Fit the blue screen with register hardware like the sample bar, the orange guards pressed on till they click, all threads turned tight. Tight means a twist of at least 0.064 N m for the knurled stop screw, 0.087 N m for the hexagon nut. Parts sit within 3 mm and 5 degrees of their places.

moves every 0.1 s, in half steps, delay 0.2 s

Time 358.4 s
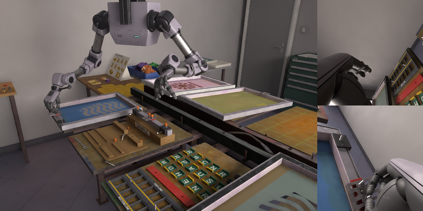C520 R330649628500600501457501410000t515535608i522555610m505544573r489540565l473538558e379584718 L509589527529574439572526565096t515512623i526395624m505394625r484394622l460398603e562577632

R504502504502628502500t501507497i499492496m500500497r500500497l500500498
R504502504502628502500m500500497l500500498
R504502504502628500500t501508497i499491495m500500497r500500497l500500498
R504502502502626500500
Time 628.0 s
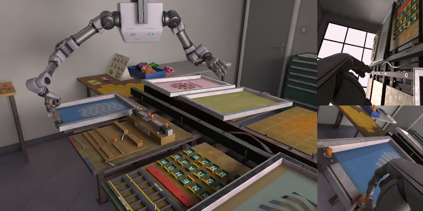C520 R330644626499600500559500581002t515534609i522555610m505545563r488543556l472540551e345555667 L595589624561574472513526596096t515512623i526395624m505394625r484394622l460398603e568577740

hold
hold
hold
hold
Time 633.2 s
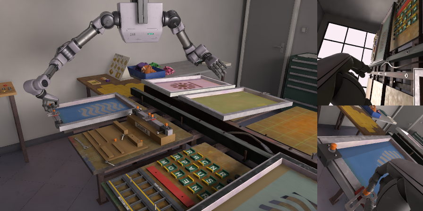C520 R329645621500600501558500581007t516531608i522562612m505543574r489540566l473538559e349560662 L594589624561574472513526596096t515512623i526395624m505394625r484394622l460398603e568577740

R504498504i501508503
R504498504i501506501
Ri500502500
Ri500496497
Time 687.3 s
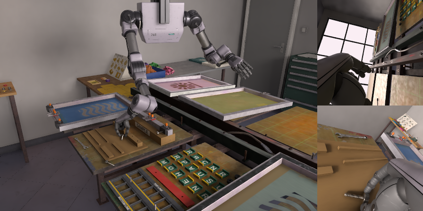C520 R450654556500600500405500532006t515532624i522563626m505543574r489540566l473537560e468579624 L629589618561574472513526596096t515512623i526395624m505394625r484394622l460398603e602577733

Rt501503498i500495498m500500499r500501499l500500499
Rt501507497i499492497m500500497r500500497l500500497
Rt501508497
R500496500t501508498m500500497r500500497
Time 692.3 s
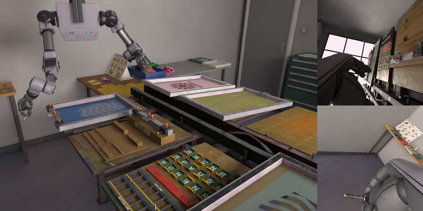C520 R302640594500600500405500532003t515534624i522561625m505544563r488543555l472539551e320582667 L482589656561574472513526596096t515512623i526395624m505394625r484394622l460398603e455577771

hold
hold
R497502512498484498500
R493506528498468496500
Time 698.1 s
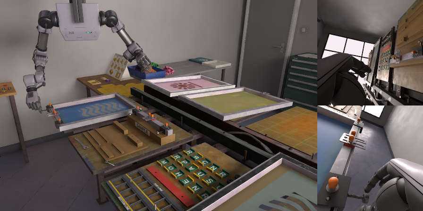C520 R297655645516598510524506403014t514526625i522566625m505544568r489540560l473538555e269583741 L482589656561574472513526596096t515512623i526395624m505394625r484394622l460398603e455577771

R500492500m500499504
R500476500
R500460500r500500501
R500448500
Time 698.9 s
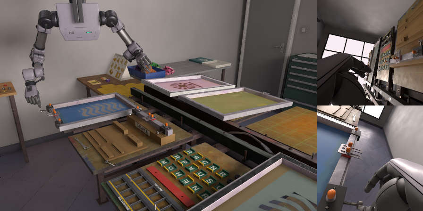C520 R297643645516598510524506403014t514526625i522567625m505544574r489540566l473538560e264580742 L482589656561574472513526596096t515512623i526395624m505394625r484394622l460398603e455577771

R500472500
hold
R500496500
hold
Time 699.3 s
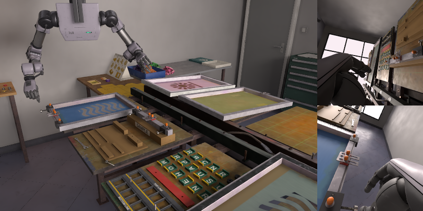C520 R297635645516598510524506403014t514526625i522567625m505544574r489540566l473538560e257576741 L482589656561574472513526596096t515512623i526395624m505394625r484394622l460398603e455577771

R500500500
B501498503
B502491511
B503480522
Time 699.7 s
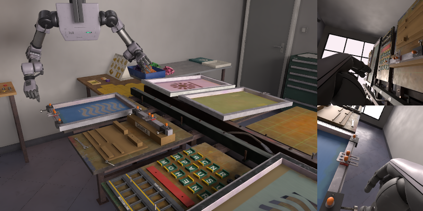C520 R297634645516598510524506403014t514526625i522567625m505544574r489540566l473538560e257576741 L482589656561574472513526596096t515512623i526395624m505394625r484394622l460398603e455577771

B505468535
B508458546
B510450556
B512443564
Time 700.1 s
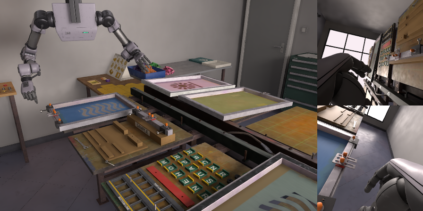C520 R295635638515598511531506405014t514526625i522567625m505544574r489540566l473538560e250576732 L479589662563574476506526596096t515512623i526395624m505394625r484394622l460398603e447577774

B513438570
B515433576
B516430580
B516431579
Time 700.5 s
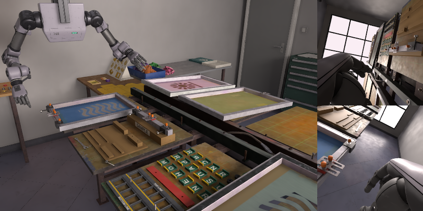C520 R293635617513598514548506412014t514526625i522567625m505544574r489540566l473538560e232576703 L469589675567574488489526596096t515512623i526395624m505394625r484394622l460398603e418577779

B515432577
B514434575
B512440568
B511447560
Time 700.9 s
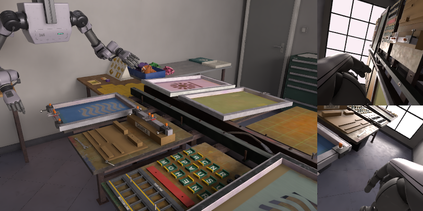C520 R295634591510598516566506425014t514526625i522567625m505544574r489540566l473538560e217576662 L454589687567574503467526591096t515512623i526395624m505394625r484394622l460398603e381577778

B510453552
B507463542
B505473530
B503484519
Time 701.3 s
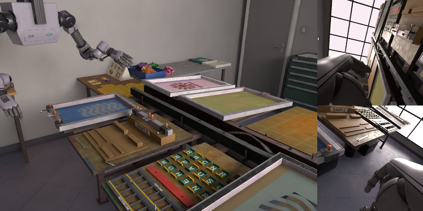C520 R301634572507598518578506438014t514526625i522567625m505544574r489540566l473538560e211576627 L441589694566574515452526584096t515512623i526395624m505394625r484394622l460398603e352577770

hold
hold
hold
hold
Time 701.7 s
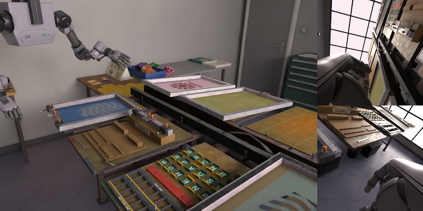C520 R303634568506598518581506441014t514526625i522567625m505544574r489540566l473538560e211576615 L438589696565574518448526582096t515512623i526395624m505394625r484394622l460398603e343577767

hold
hold
R494506520509504493500t501502500
R488514543518508482500t501501500i500499500
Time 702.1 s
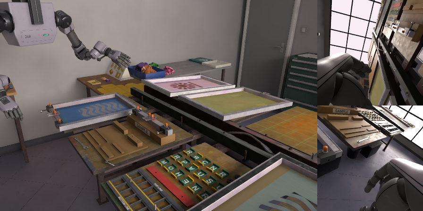C520 R303634568506598518581506441014t514526625i522567625m505544574r489540566l473538560e211576615 L438589696565574518449526582096t515512623i526395624m505394625r484394622l460398603e343577767

R480526570531512471500
R476532588537516465500
R473536598542518460500
R473536602544520458500
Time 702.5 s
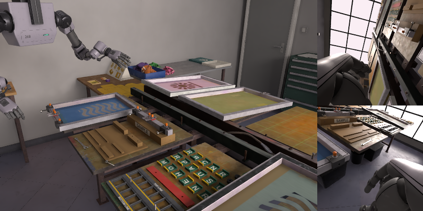C520 R301638579521592532578503437012t515527625i522566625m505544574r489540566l473538560e206571619 L438589696565574518449526582096t515512623i526395624m505394625r484394622l460398603e343577767

R477530580535516465500
R484522561528512474500
R487518551522510480500
R487518551522508480500
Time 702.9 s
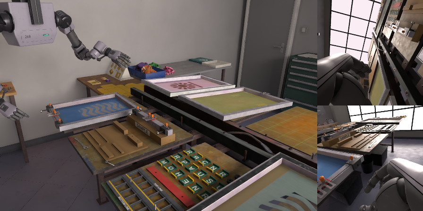C520 R297644598548572549570502429012t515527625i522566625m505544574r489540566l473538560e199564627 L438589696565574518448526582096t515512623i526395624m505394625r484394622l460398603e343577767

R485520551522508480500
R488520547522508480500
R489518549522508480500
R491516549520508478500
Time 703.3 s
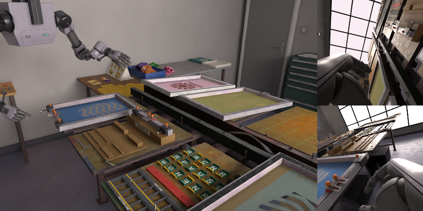C520 R295647609561557555565504424012t515527625i522566625m505544574r489540566l473538560e198562625 L438589696565574518448526582096t515512623i526395624m505394625r484394622l460398603e343577767

R489522559524510474500
R483532581535514467500
R479538598542516460500
R479536600540516459500
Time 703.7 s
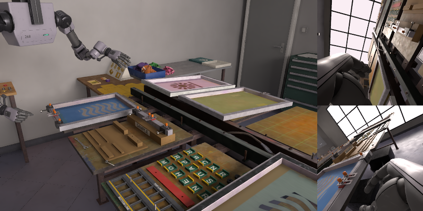C520 R293651620573537558560507420012t515527625i522566625m505544574r489540566l473538560e201566628 L438589696565574518448526582096t515512623i526395624m505394625r484394622l460398603e343577767

R491528581531514469500
R509516559520508482500
R519508536509502491500
hold
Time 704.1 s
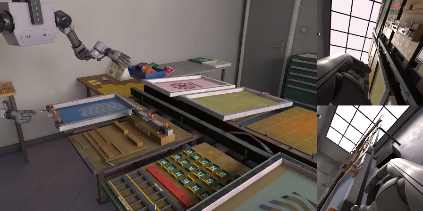C520 R290656639585503553552513416012t515527625i522566625m505544574r489540566l473538560e214577641 L438589696565574518448526582096t515512623i526395624m505394625r484394622l460398603e343577767

hold
hold
R500500500
R506500503489500493500
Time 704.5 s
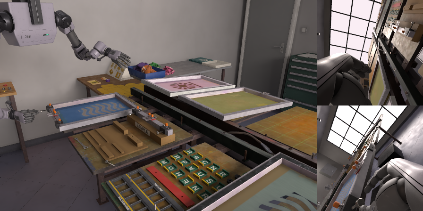C520 R292657642585500553553514416012t515527625i522566625m505544574r489540566l473538560e219579643 L438589696565574518449526582096t515512623i526395624m505394625r484394622l460398603e343577767

R513500507468500479500
R523500510449500469500
R525500512443500465500
R517500512454500472500
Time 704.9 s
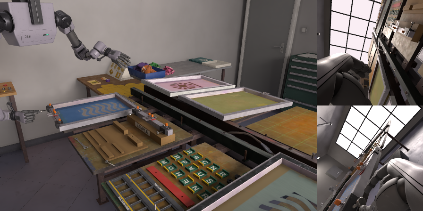C520 R294657643585500553553496415012t515527625i522566625m505544574r489540566l473538560e222582642 L438589696565574518449526582096t515512623i526395624m505394625r484394622l460398603e343577767

R510498505475500484500
R502500502492498495500
hold
R500500500
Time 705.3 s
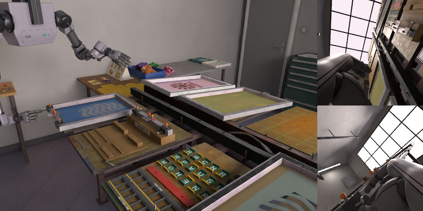C520 R297656644585500553550466420012t515527625i522566625m505544574r489540566l473538560e235589636 L438589696565574518449526582096t515512623i526395624m505394625r484394622l460398603e343577767

hold
hold
hold
Rt500502500i500499500
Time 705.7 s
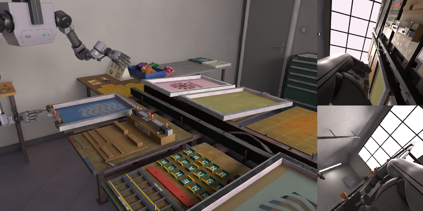C520 R297657644584500554550466421012t515527625i522566625m505544574r489540566l473538560e235590636 L438589696565574518449526582096t515512623i526395624m505394625r484394622l460398603e343577767

Rt500506500i500496500
R500502500502500500500
R500502500504500502500t500506500i500496500
R502500500508500505500t500506500i500495500
R500500500515500509500t500500499
R500500500542500526500t500503499i500499500
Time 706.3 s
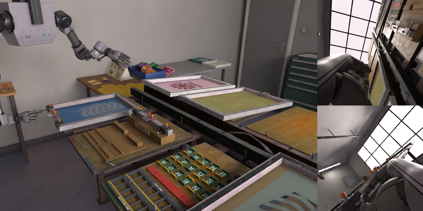C520 R297657644584500554551468420005t515532625i522561626m505544574r489540566l473538560e235590636 L438589696565574518449526582096t515512623i526395624m505394625r484394622l460398603e343577767

R500502502568500542500t501509497i500494498m500500499r500500499l500500499
R498500504576500549500t501516496i499490496m500500497r500500497l500500497
R500500502572500547500t503516495i499486494
R500500502566500544500m500500497r500500497
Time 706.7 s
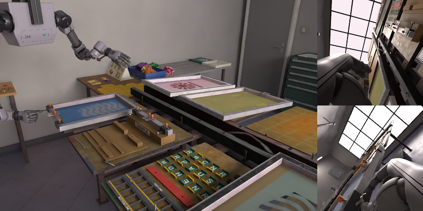C520 R297657645584499554554507416003t514534624i522560626m505544574r489540566l473538559e225583643 L438589696565574518449526582096t515512623i526395624m505394625r484394622l460398603e343577767

R500500502561500540500m500500497r500500497l500500498
R500500502555502537500t504515495m500500497l500500498
R500500500551502533500i499486495m500500497r500500497l500500498
R500498500551500533500t504513496i499488496m500500497r500500497l500500498
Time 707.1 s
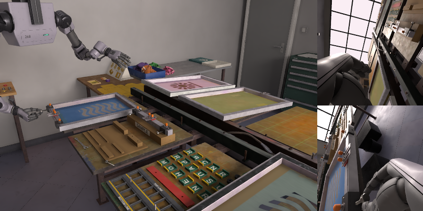C520 R297657645584499555545559432002t513535624i522559625m505544569r489540562l473538556e213573651 L438589696565574518449526582096t515512623i526395624m505394625r484394622l460398603e343577767

R500498500555500537500t505515495i499487495m500500497l500501498
R500500500560500542500i499486495m500500497r500501498l500501498
R502500500568502544500m500500497r500501498l500501498
R502500500578500549500m500501498l500501498
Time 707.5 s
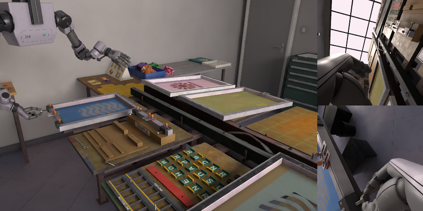C520 R296657646584500554526588460002t513535624i522559625m505544566r489540558l473538553e212568657 L438589696565574518449526582096t515512623i526395624m505394625r484394622l460398603e343577767

R502500502589500556500
R502498500595498561500i499487495m500501499r500501499l500501499
R502498500599498563500
R502500500599498563500
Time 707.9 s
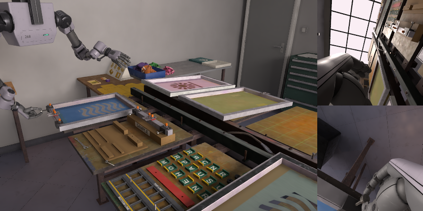C520 R296656646585499553491598515003t513534624i521558625m505545563r488541557l472539551e215570658 L438589696565574518449526582096t515512623i526395624m505394625r484394622l460398603e343577767

R502500500599498563500t506516495r500502499
R502500500601498561500
R502500500599498561500
R502500498601498561500t508517495i499489496
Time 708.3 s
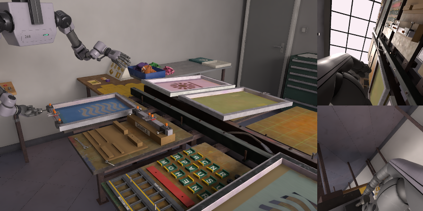C520 R297655646585501553455554571003t512533624i521558625m505545563r488543556l472540551e221581643 L438589696565574518449526582096t515512623i526395624m505394625r484394622l460398603e343577767

R502500498595498559500
R502500498567498540500
hold
hold
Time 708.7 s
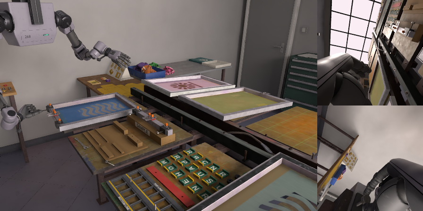C520 R297655645585501553448479583003t512534624i521558625m505545563r488543555l472540551e234590630 L438589696565574518449526582096t515512623i526395624m505394625r484394622l460398603e343577767

Rt509516495i499487495
Rt507513496i499489496
R500500502500500498500t503505499i500496499
R498502502493500493500t499500500i500501500
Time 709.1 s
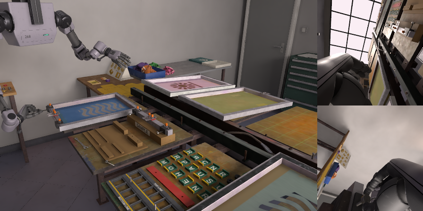C520 R297655645584501554449473581003t513534624i521559625m505545563r488544555l472540551e237591627 L438589696565574518449526582096t515512623i526395624m505394625r484394622l460398603e343577767

R498502504462500474500t500499500
R497502506428500453500i500501500
R497502506407500439500t501499500i500501500
R498502504402500435500t500499500i500503500
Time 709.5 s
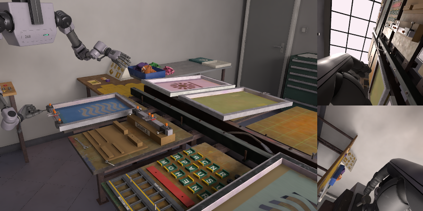C520 R297655645584501554446494584006t512532625i522560626m505545563r488544555l472540551e235590629 L438589696565574518449526582096t515512623i526395624m505394625r484394622l460398603e343577767

R500502504403500437500t500498499i500503500
R500502502401500437500t500498499i500503500
R500502502400502435500t500498499
R500502500400502435500m500500501r500499501l500500501
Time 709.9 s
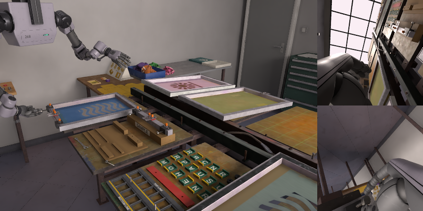C520 R297656646584500554460568562010t512529624i522563626m505545563r488544555l472540551e222582642 L438589696565574518449526582096t515512623i526395624m505394625r484394622l460398603e343577767

R498504502403502439500t501500500m500499505r500498505l500499504
R500504500407502441500t502501501m500499506l501498505
R500504500416502448500m500500506r500499505l501498506
R500504500430502455500m500500506r500499505
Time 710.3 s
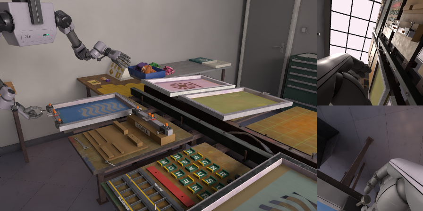C520 R297656645584499554501600500012t513528624i522564626m505544566r488542558l472539553e215571657 L438589696565574518449526582096t515512623i526395624m505394625r484394622l460398603e343577767

R500504502437500460500t501500500m500500505r500499505l500500503
R500504500441500463500m500499504r500499504l500500502
R498502498443500465500
R498502498443500463500
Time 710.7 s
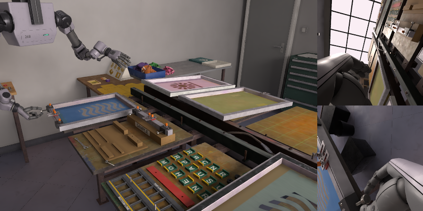C520 R297657646584500554531583453011t514528625i522564626m505544573r489541564l473538558e212568658 L438589696565574518449526582096t515512623i526395624m505394625r484394622l460398603e343577767

R500500496439500460500
R502500496430500453500
R503500494420502449500
R503498494415502446500
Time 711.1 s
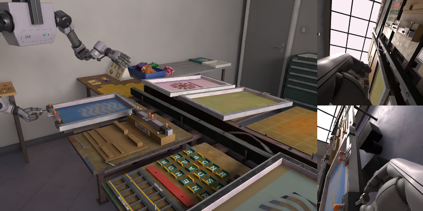C520 R297657645584500554548546426010t515528625i522564626m505543574r489540566l473538559e214573651 L438589696565574518449526582096t515512623i526395624m505394625r484394622l460398603e343577767

R502498496415502446500
R502498498428500453500
R504498498458498472500
hold
